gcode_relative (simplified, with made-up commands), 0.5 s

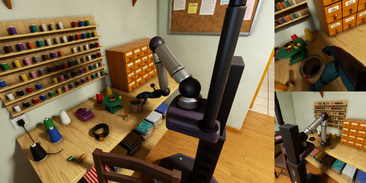R 455 -118 72, 56 58 -60, 72 -70 0, 96, tips 15 -20 119, 21 113 120, 4 113 121, -13 114 117, -28 112 97. Base. Camera -26 719 708, 44 -75 -49, -88 -47 -7

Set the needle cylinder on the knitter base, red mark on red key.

G91 G1 X13.5 Y14.3 Z-13.2
